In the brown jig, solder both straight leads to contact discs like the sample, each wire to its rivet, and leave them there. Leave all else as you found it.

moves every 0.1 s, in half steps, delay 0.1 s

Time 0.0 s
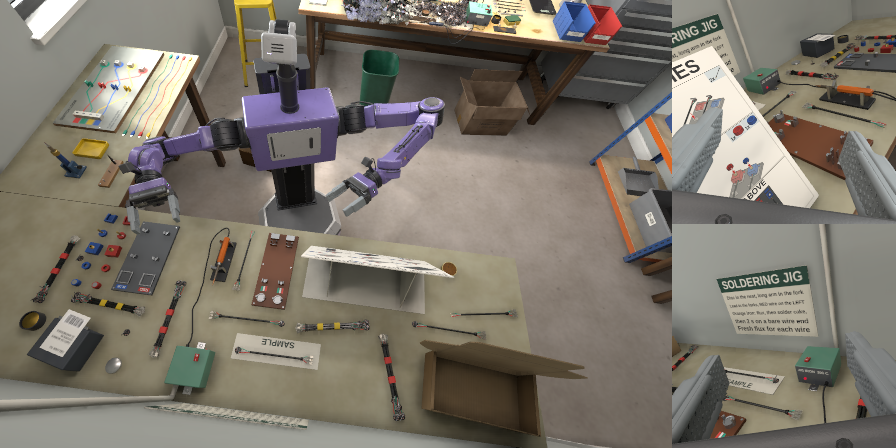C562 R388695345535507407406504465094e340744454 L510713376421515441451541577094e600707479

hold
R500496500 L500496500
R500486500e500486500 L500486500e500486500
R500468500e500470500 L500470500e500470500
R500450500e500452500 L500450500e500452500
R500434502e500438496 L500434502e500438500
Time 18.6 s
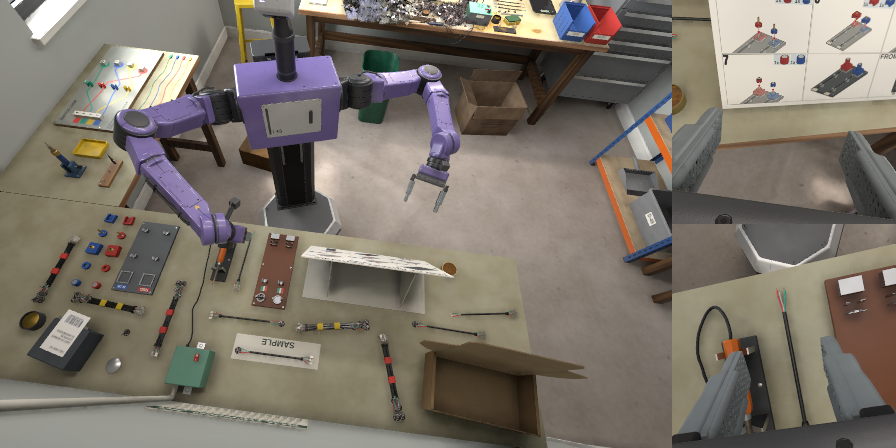C562 R432735359505593537599500487058e375662398 L582725385470560426407500538094e597696509

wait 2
R500516498
R500534496500500500466
R500558494
R499574492
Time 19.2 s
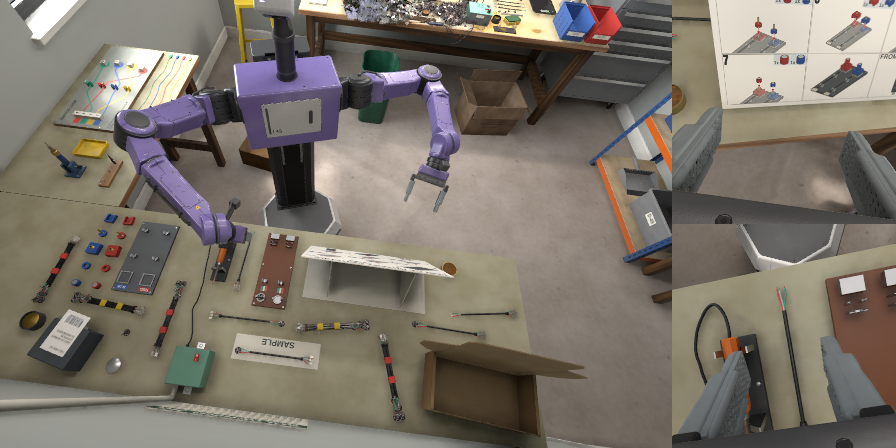C562 R432738359505593537599500487043e375664398 L582724385470560426407500538094e597696509

R499586490
R499590490
R499590490
R499588492500498500500
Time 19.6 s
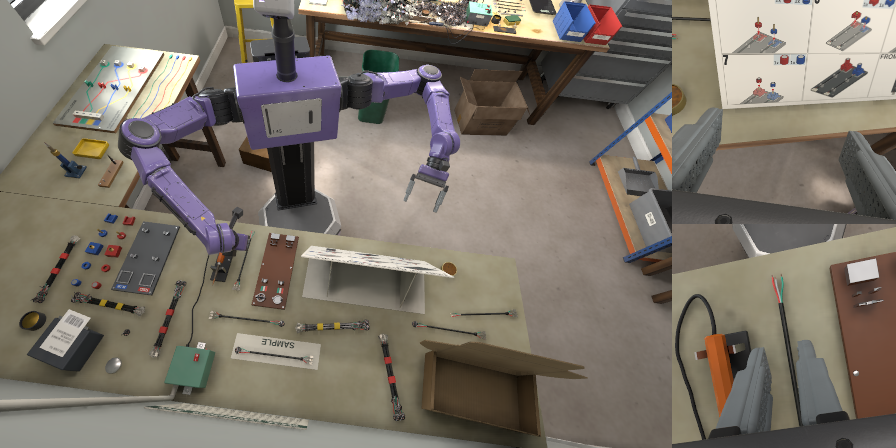C562 R432750358505593537599500487024e377670394 L582724385470560426407500538094e597696509

R500580494
R500568494
R500554496
R500538498
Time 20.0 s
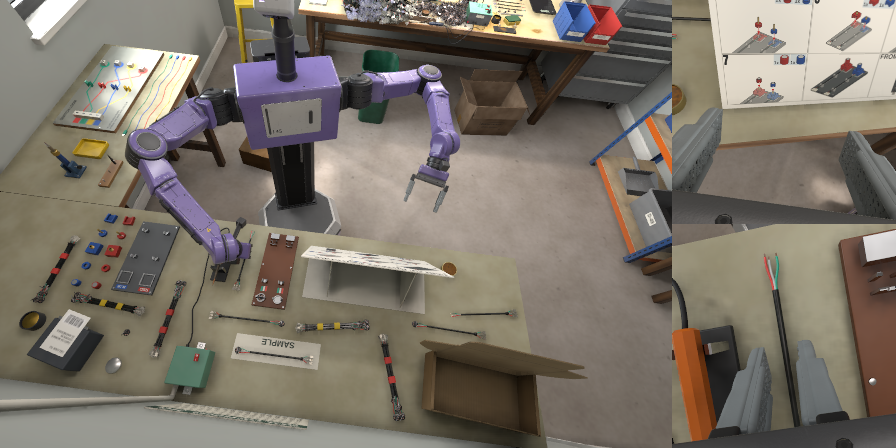C562 R432762356505593538599500488024e379675391 L582725385470560426407500538094e597696509

R500524500
hold
hold
hold
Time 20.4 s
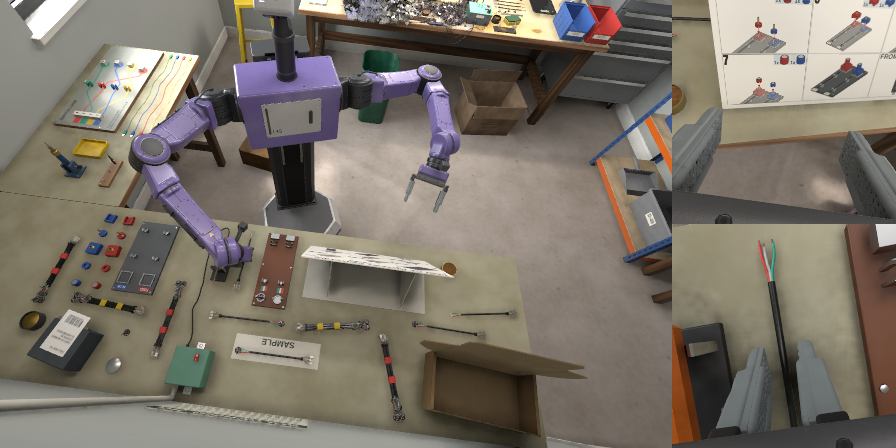C562 R432766356505593537599500488024e380676391 L582724385470560426407500538094e597696509

hold
R500500500500500500476
hold
hold
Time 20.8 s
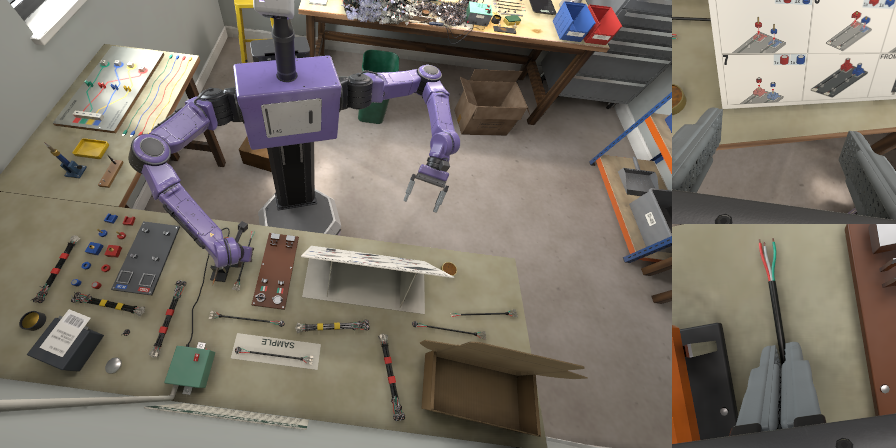C562 R432766356505593537599500488005e380676391 L582724385470560426407500538094e597696509

hold
R500492500
R500478500
R500460500500502500500
R500446500500506500500e493470511
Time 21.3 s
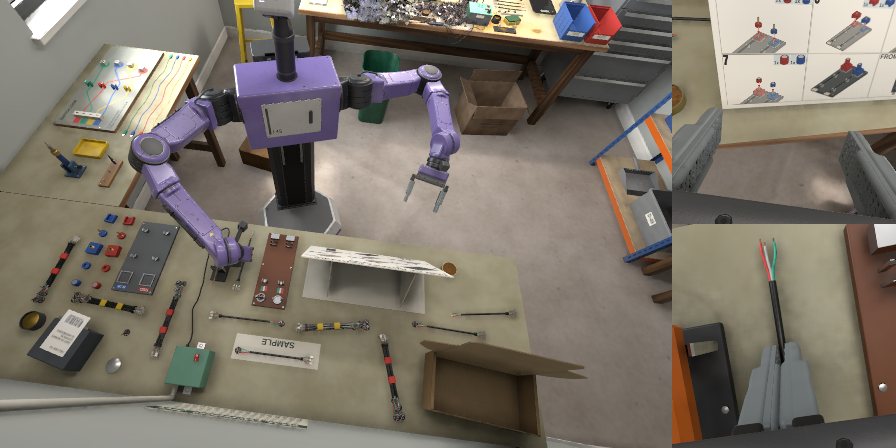C562 R432764356505593537599500488005e379675391 L582725385470560426407500538094e597696509

R504442500500514500500
R508446497500526500500
R512454495500536500500
R516462493502546500500
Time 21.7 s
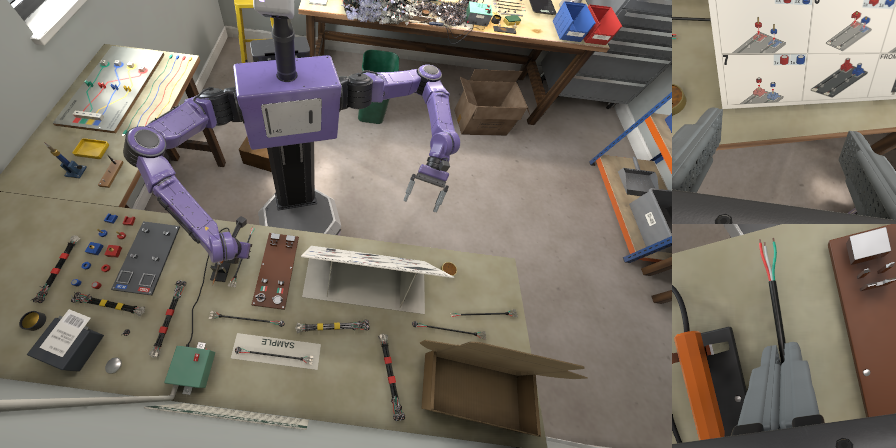C562 R433756356508593536598500478005e377671393 L582724385470560426407500538094e597696509

R518466493500550500500
R518468493500554500500
R518470493500556500500
R517470491500556500500
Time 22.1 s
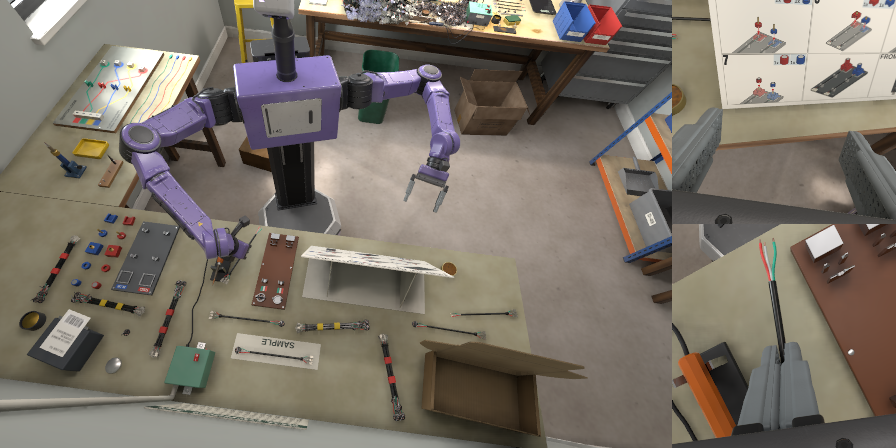C562 R436751355518593533588500453005e374671396 L582725385470560426407500538094e597696509

R517472491500556500500
R517472489500554498500
R517474491500554498500
R517474491500554498500
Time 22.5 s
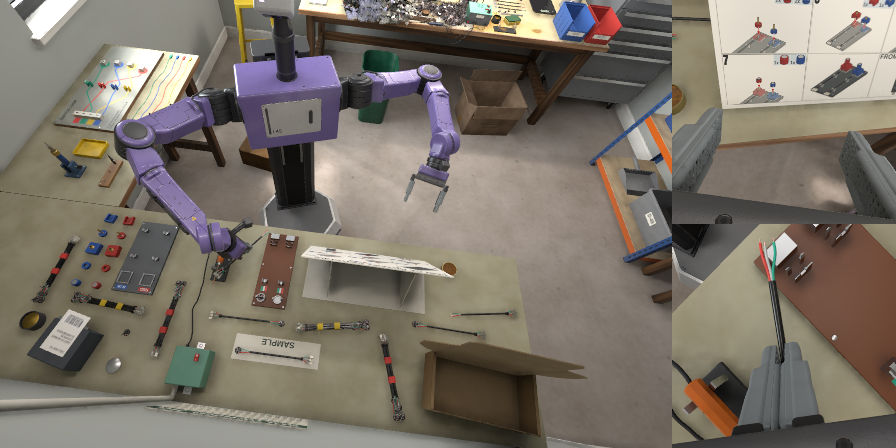C562 R438747353527593527571500430005e370670398 L582725385470560426407500538094e597696509

R517476489500556500500
R517478489500556500500
R515478489500556500500
R515480489500554500500
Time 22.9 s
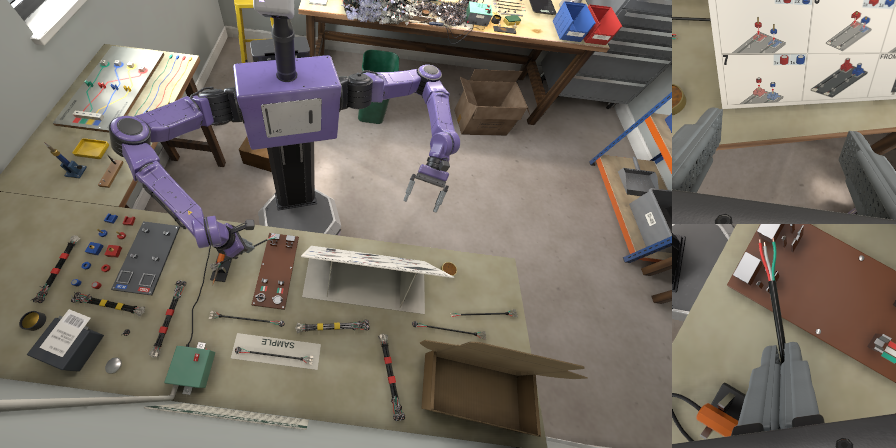C562 R441743352533593518548500412005e367670400 L582724385470560426407500538094e597696509

R515480489500554498500
R515482489500554498500
R515484489500556498500
R513486489500556500500e493484513
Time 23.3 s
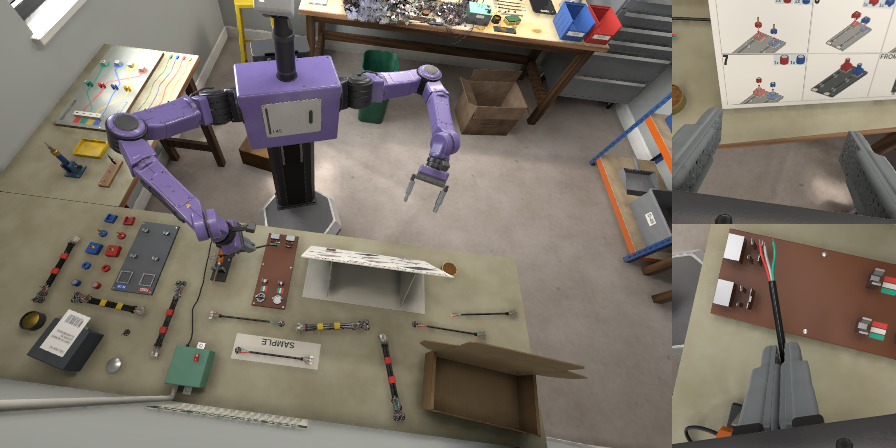C562 R443740350537592508522500402005e365669403 L582724385470560426407500538094e597696509

R511488491500548500500
R508492493500532500500
hold
hold
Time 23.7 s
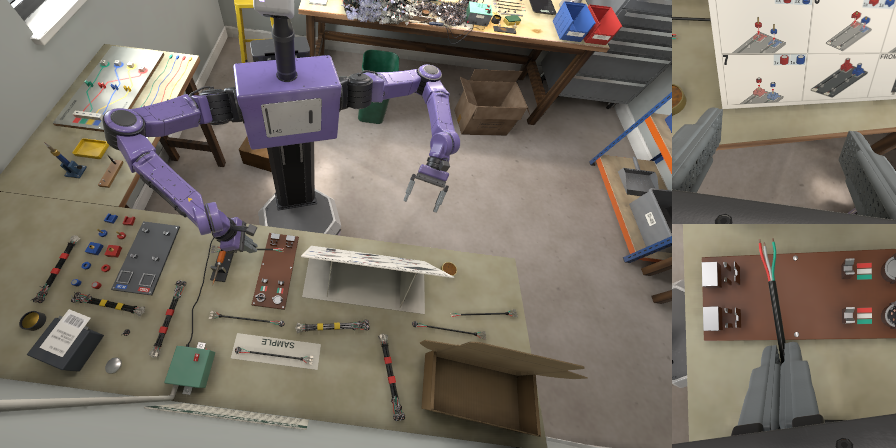C562 R445739349538592500502500400005e364667404 L582724385470560426407500538094e597696509

hold
hold
hold
R504496498500516500500
R508494493500532500500
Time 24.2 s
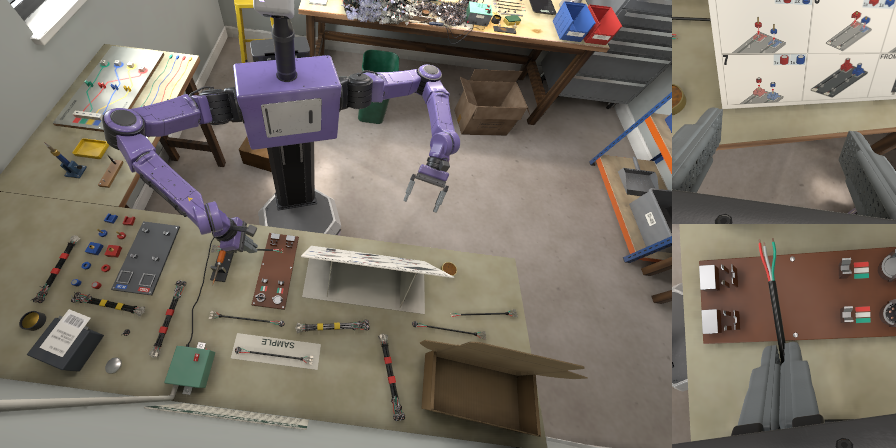C562 R445739349538592500500500400005e364667404 L582724385470560426407500538094e597696509

R511494489500546500500
R511494489500552500500
R511496489500554500500
R511496489500556500500
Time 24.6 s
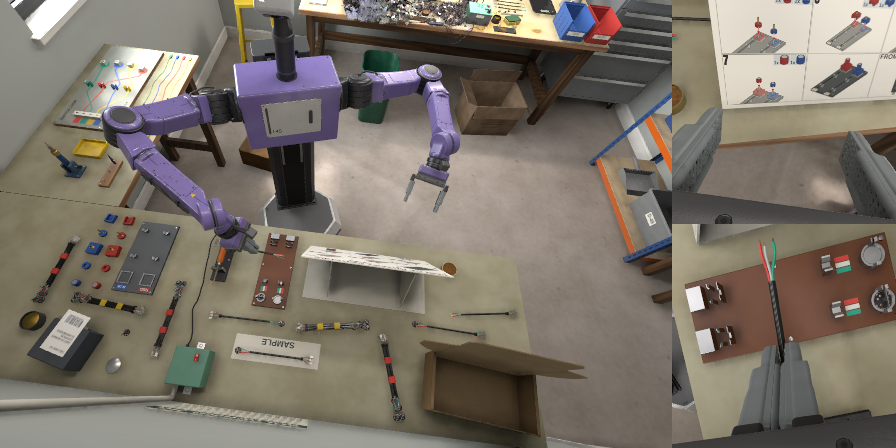C562 R446738347537592491475500403005e364665405 L582724385470560426407500538094e597696509

R511498489500556500500
R511500489500556500500
R511502489500556500500
R511502489498554500500
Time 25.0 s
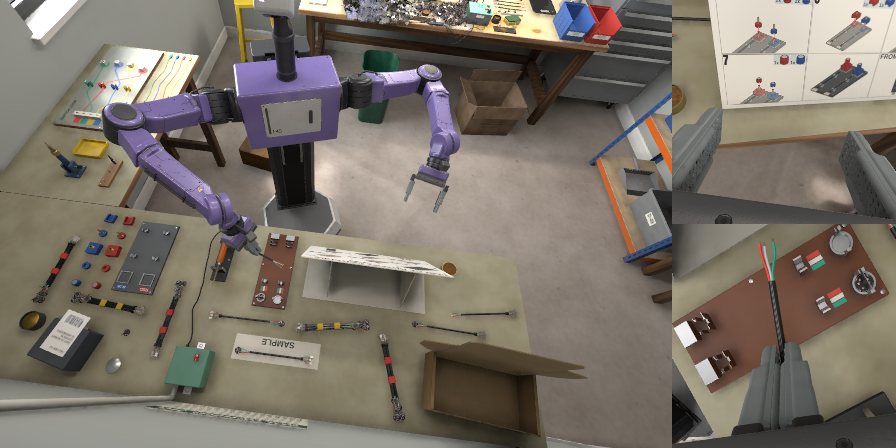C562 R448738346533592481449500414005e366662405 L582724385470560426407500538094e597696509

R509504489498554500500
R509506489498556500500
R509508489500556498500
R509508491500556498500
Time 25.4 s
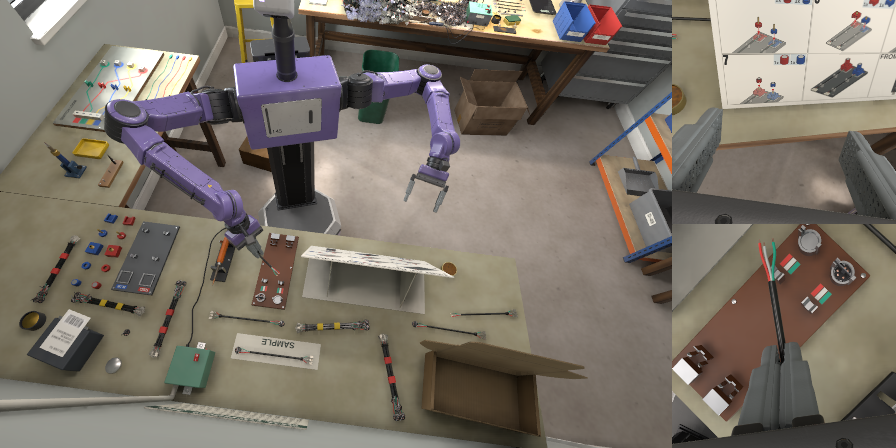C562 R450739344526592472427499432005e370659403 L582724385470560426407500538094e597696509

R509510491500556498500
R507510491500556500500
R507512491500556500500
R507512491500556500500
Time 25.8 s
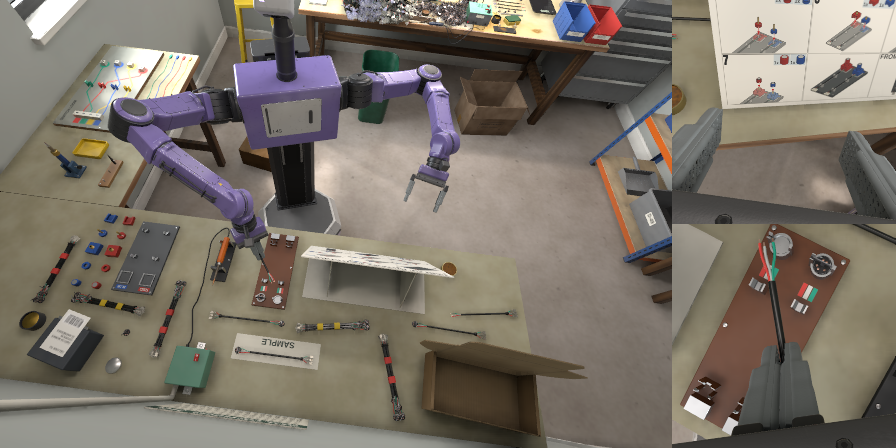C562 R451740343517592465410500455005e376656401 L582724385470560426407500538094e597696509

R509514491500556500500
R510514493498556500500
R510516493498554500500e557486484
R508516493498554500500
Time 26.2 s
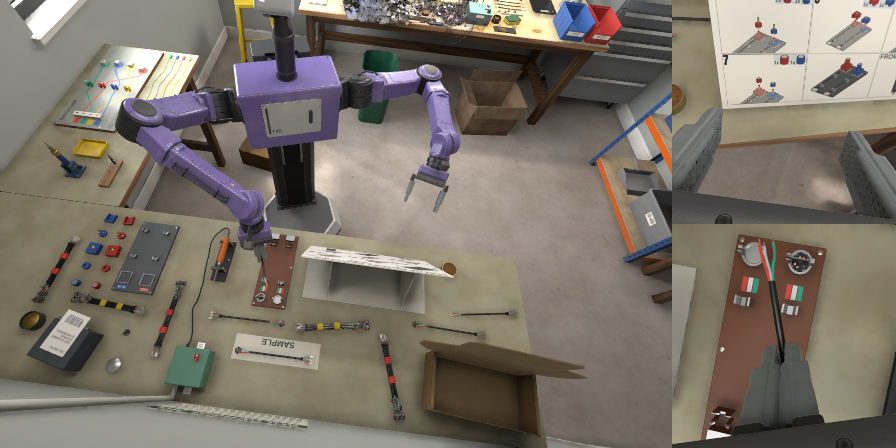C562 R452743342507592462401500483005e383654399 L582725385470560426407500538094e597696509

R506524494500550500500
R506530496500544500500
R504540498500532500500
R502544498500520500500
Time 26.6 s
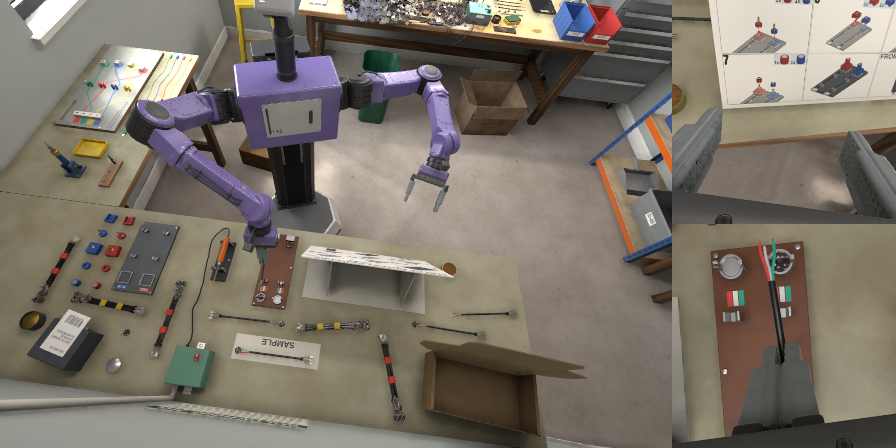C562 R453747341497592461400500507005e391653396 L582724385470560426407500538094e597696509

R500536500500512500500
hold
hold
R500502500
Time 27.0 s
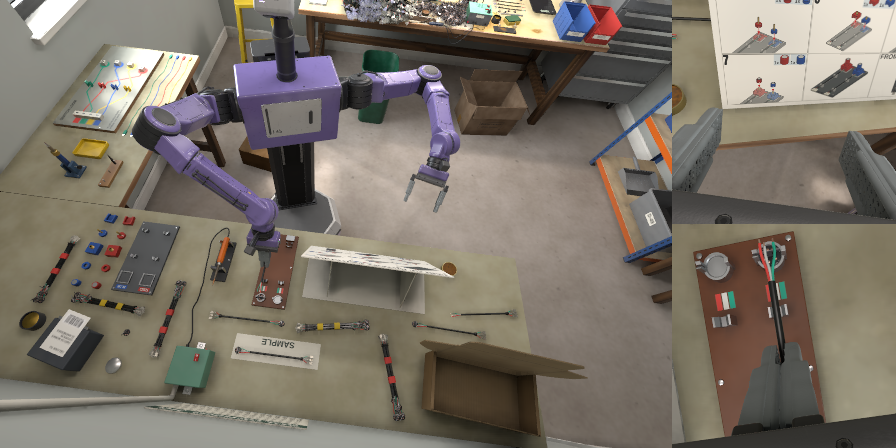C562 R453751341495592461401500512005e393655394 L582724385470560426407500538094e597696509

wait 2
R500510502
R502522504
R502534504
R502538504
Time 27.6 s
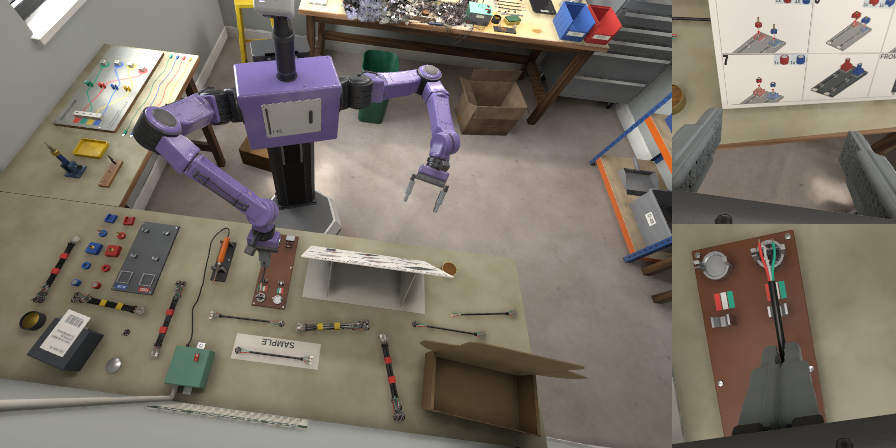C562 R453753341495592461401500512005e394656394 L582724385470560426407500538094e597696509

R502538502
R500532502
R500528500
R500520500
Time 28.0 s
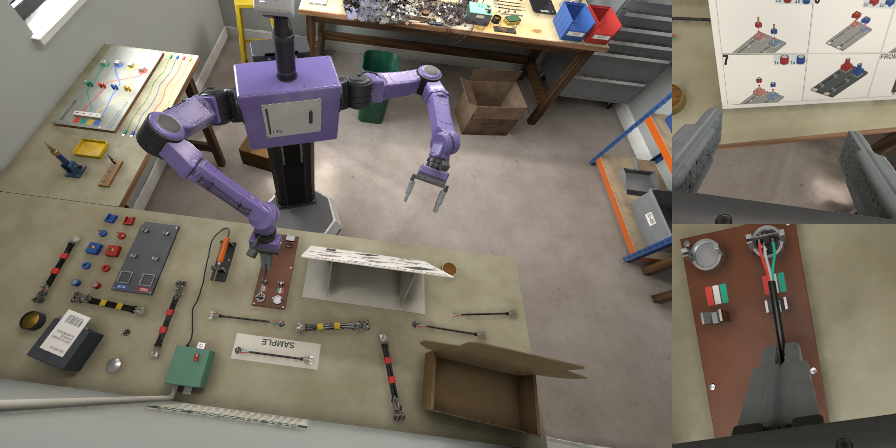C562 R454758341495592461401500512005e395659392 L582725385470560426407500538094e597696509

R500514494
R499508488
hold
hold
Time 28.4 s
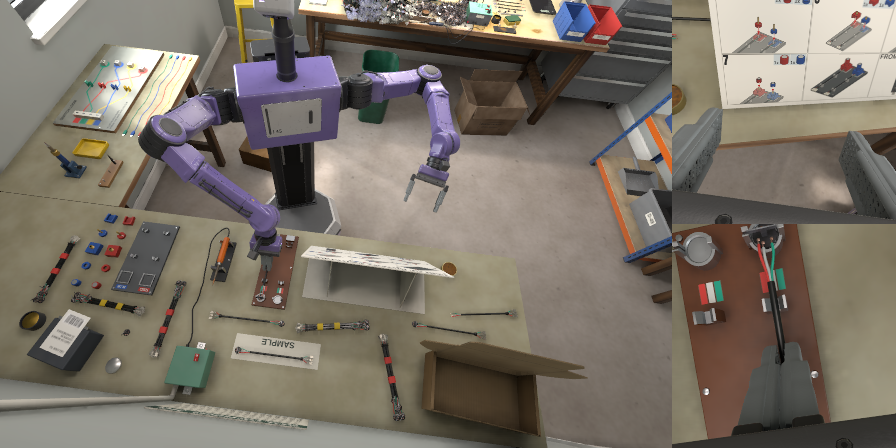C562 R454760340495592462401500512005e396660391 L582724385470560426407500538094e597696509

hold
hold
R500502498500500500500
hold
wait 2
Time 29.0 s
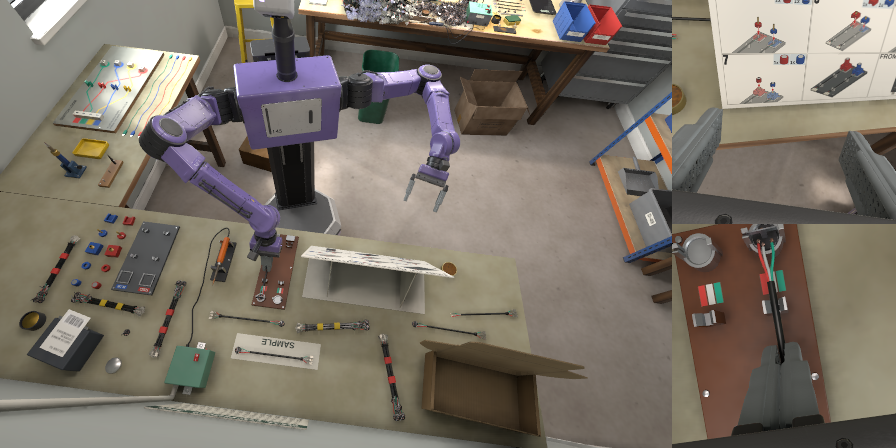C562 R454761340495592462401500512005e396660391 L582724385470560426407500538094e597696509

R500502498500500500515
hold
hold
hold
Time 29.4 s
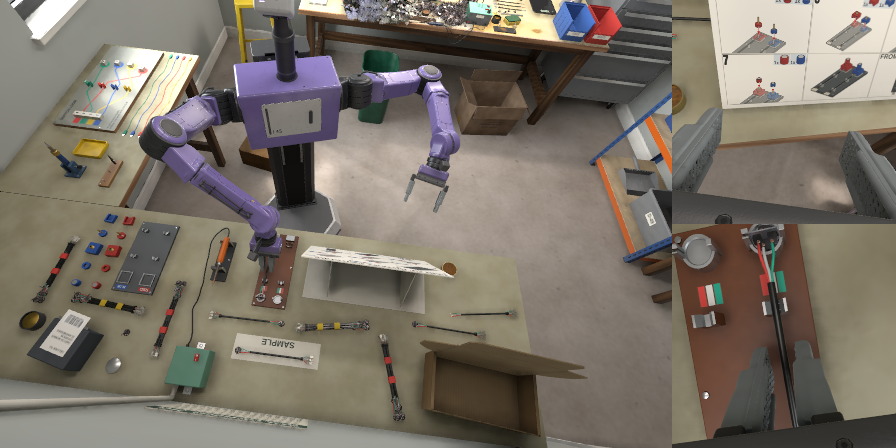C562 R454761340495592462401500512020e396660391 L582725385470560426407500538094e597696509

R500498500
R500488498 L497500516
R500474496 L492500537500500500460
R494456494498498500500 L486500559500500500460
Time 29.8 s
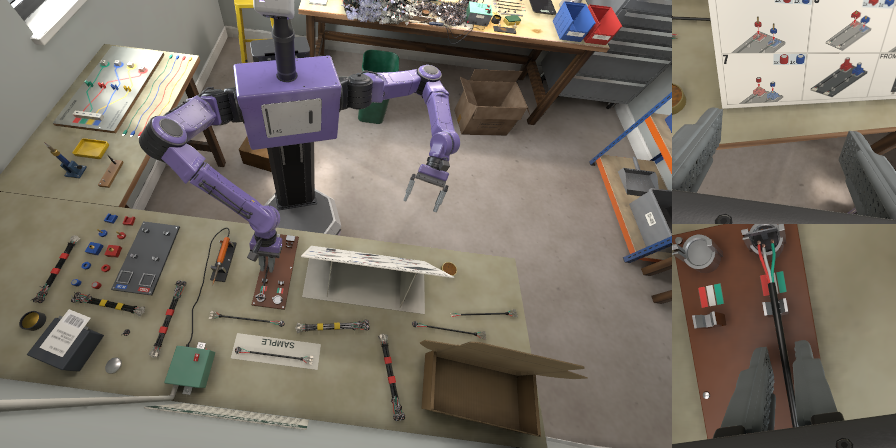C562 R454760340495592462401500512020e395660391 L582725386470560426407500538094e596696511

R486442497496498500500 L483498577500500500460
R466434494492496501500 L480498582500500500476
R445430488486496501500 L481498577
R416430480480496501500 L486500555
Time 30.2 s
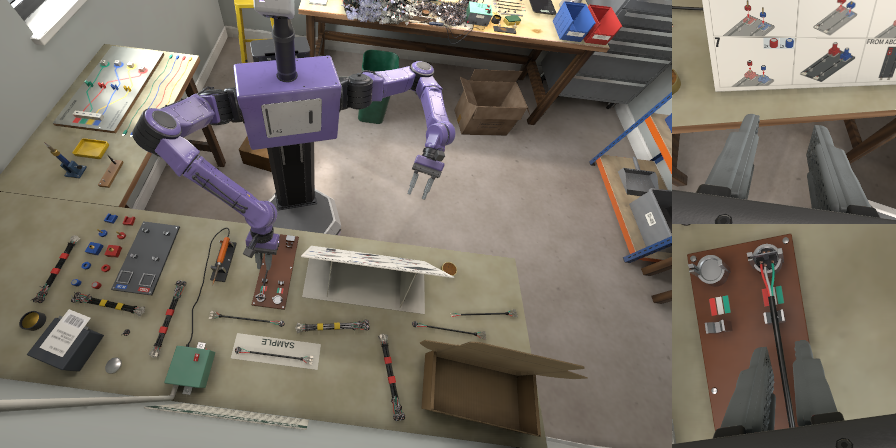C562 R450751339495591459401500510020e390655395 L580724398470560426407500538040e590700522

R396430473474496502500 L490500533
R382430468470498502500
R375432466466502504500
R373432465464508504500
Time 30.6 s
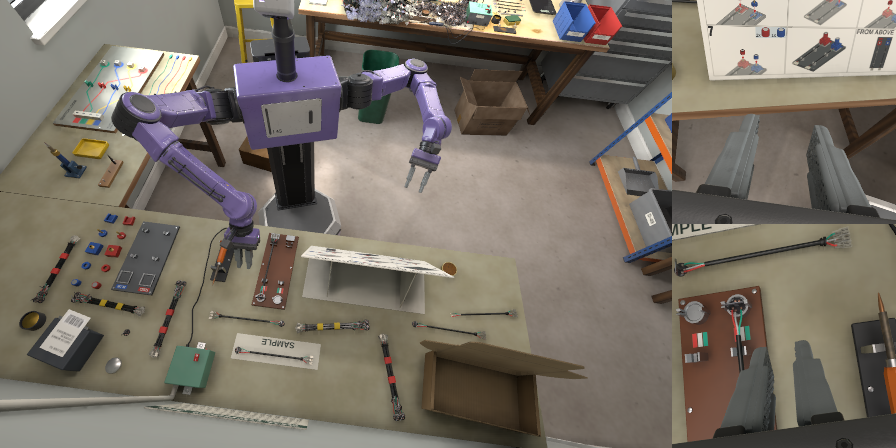C562 R434740334496584446400501509020e376651404 L578724402470560426407500538040e587701526

R371430463462512505500e421490572
R371428465460514507500
R375428466460516507500
R388432472462516507500
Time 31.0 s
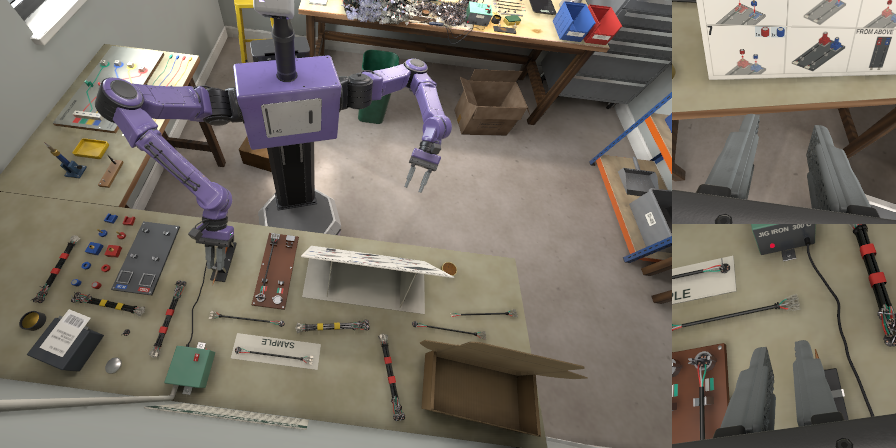C562 R415730329490572431401500515020e364650415 L578724402470560426407500538040e587701526

R404442477468514506500
R433458485476510506500
R461476491
hold
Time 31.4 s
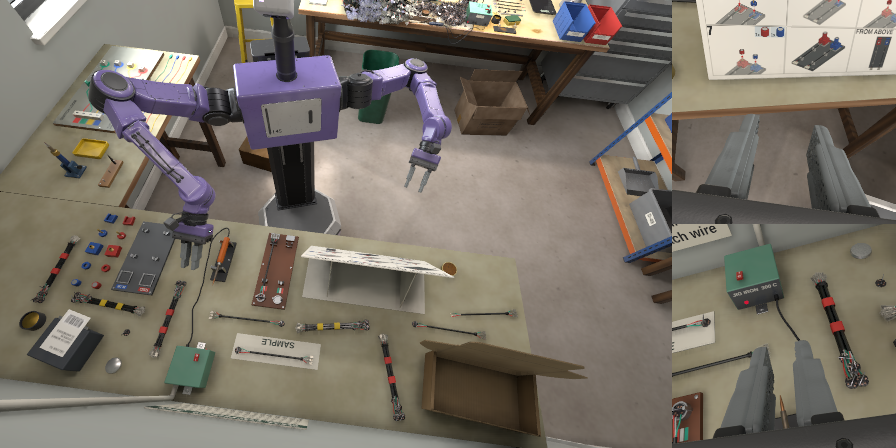C562 R403722326484561422402501520020e358652422 L578724402470560426407500538040e587701526

hold
hold
hold
B502500500
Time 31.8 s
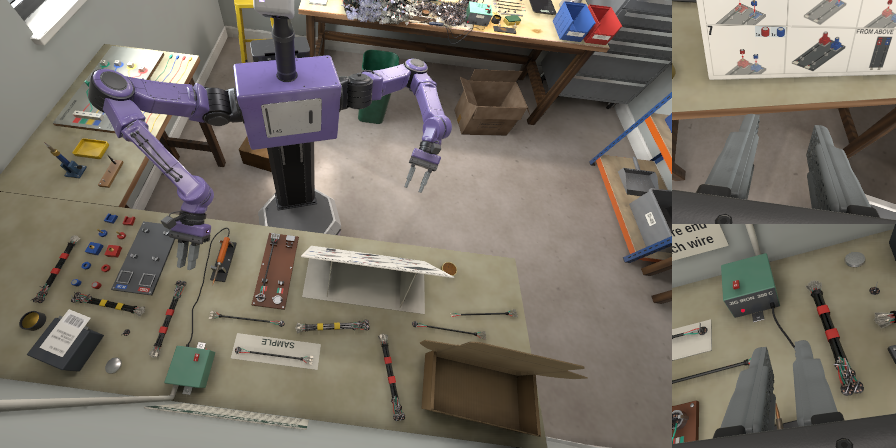C562 R402722326483560422402500521020e358652422 L578724402470560426407500538040e587701526

B512500500
B527500500
B543500500
B555500500
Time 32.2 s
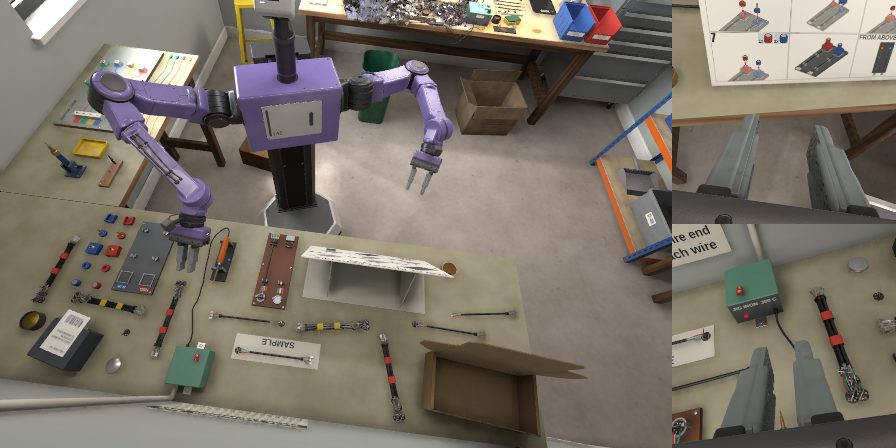C562 R404721319483560421402500521020e360652413 L580724394470560426407501538040e589701517

B561500499
R500502496 B561500499
L500500502 B555500499
B544500500
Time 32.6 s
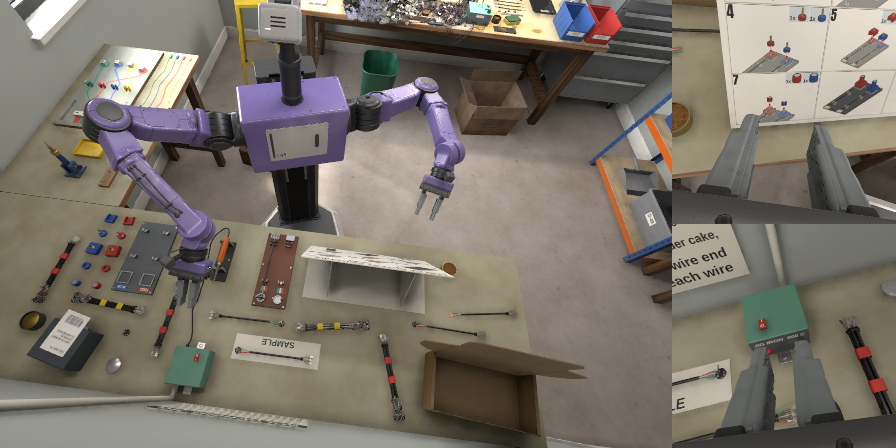C562 R409722294483560422402500521020e365652391 L585725369470560426407500538040e595701494

B529500500
B513500500
hold
hold
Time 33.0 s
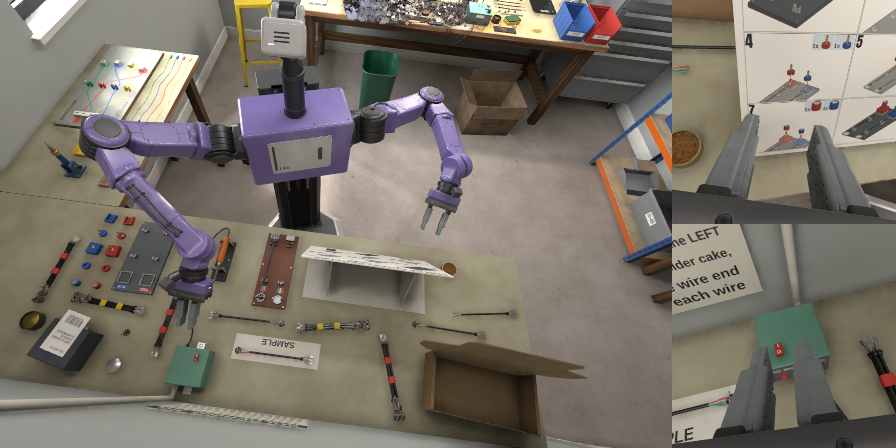C562 R411722286483560422402500521020e366652383 L587725362470560426407500538040e596701486

hold
hold
hold
hold
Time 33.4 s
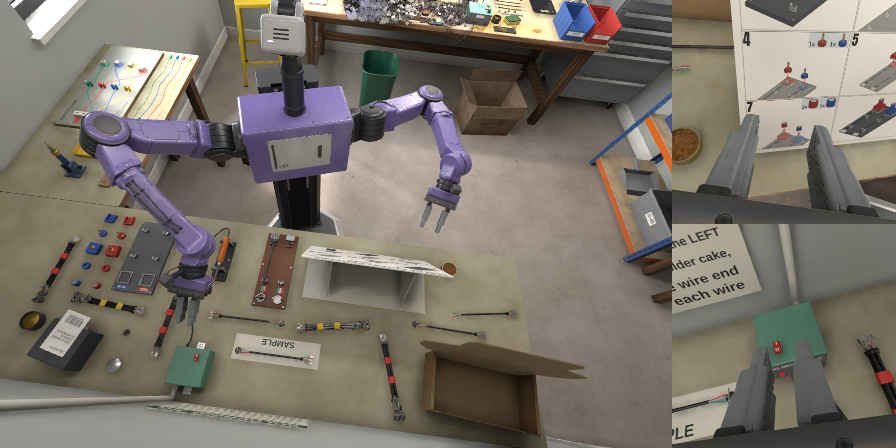C562 R411722287483560422402500521020e366652383 L587725362470560426407500538040e596701486

hold
R496500500
R475508490500504500500
R450518475500510500538
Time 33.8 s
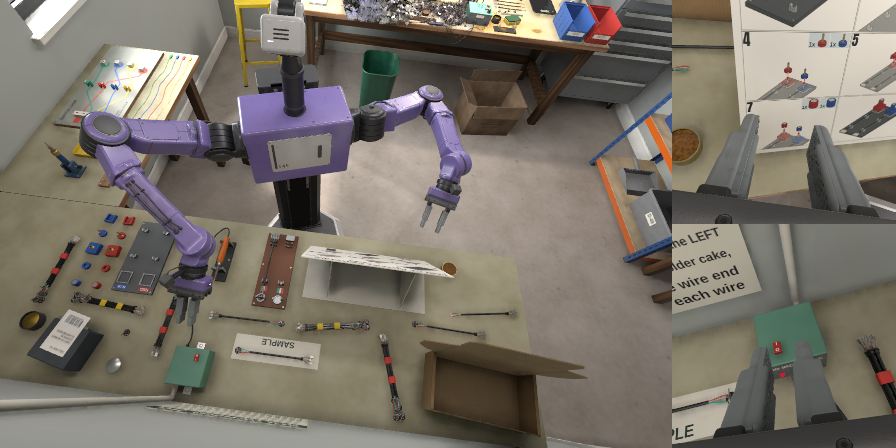C562 R410722287483560422402500521020e366652383 L587724363470560426407500538040e596701486

R417528462502516500500
R395534455502522500500
R377540455502526500500
R367544457502528500500
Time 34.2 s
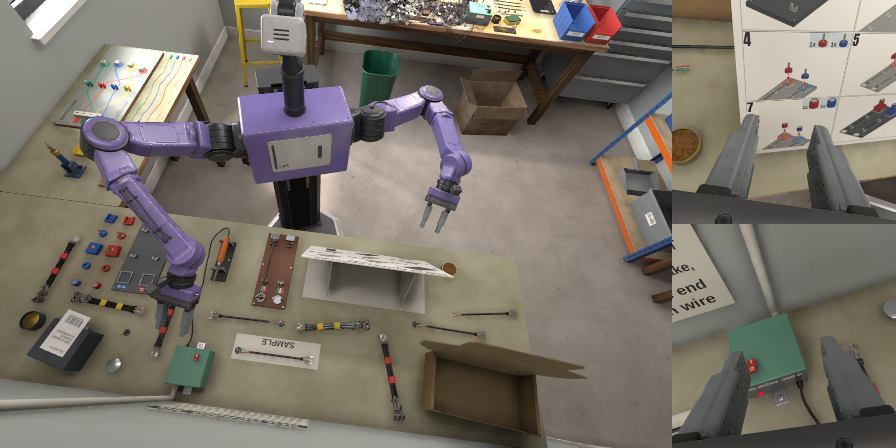C562 R397726281476561424405500530058e364656382 L587725363470560426407500538040e596701486

R362550470502530500500
R359552484502532498500
R360554504502532498500
R361554522500534498500e473532518
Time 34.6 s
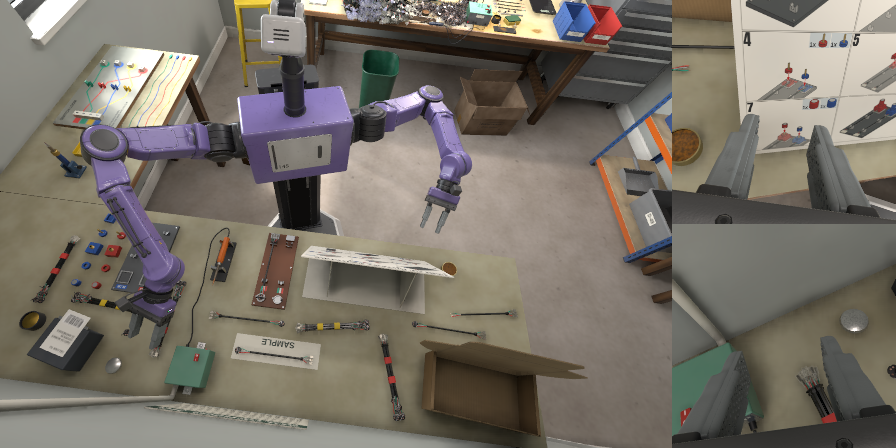C562 R376734277465562430411500545058e361662382 L587725363470560426407500538040e596701486

R369554541500534500500
R376554555500532500500
R394558560502528500500e480516527
R414558556502524500500e493502513
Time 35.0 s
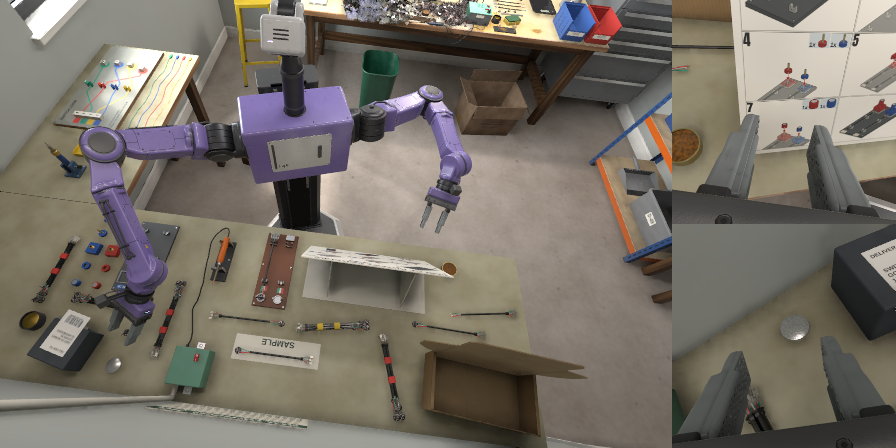C562 R357742284454562437419501559058e357666387 L587725363470560426407500538040e596701486

R439558542502518500500e508492493
R462552527e515488481
R481538513e513492481
R492522507
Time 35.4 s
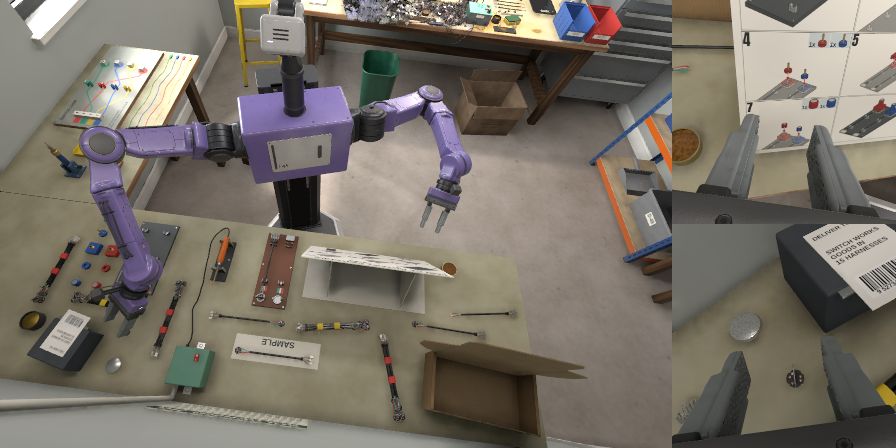C562 R349750289450563441424500565058e358665386 L587725363470560426407500538040e596701486

hold
hold
hold
hold
